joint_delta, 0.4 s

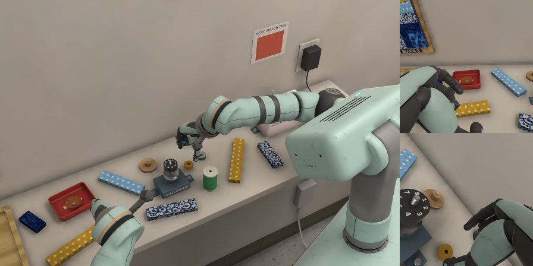R joints 69 51 -52 106 76 -101 103, 569 -143 68, 1 8 -100, 99 -12 1, 32, tips 13 9 104, 12 70 105, 5 37 62. L joints 44 49 -18 127 77 -100 112, 505 142 133, 13 -56 -82, -98 -22 0, 31, tips 13 -10 91, 13 -69 91, 5 -36 62. Torso joints 224. Camera -55 514 974, 49 -55 -68, -75 -66 0

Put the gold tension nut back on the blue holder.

R494488478480476500467500t500500500i500500500m500500500 L500500500500500500500501t500500500i500499500m500500500
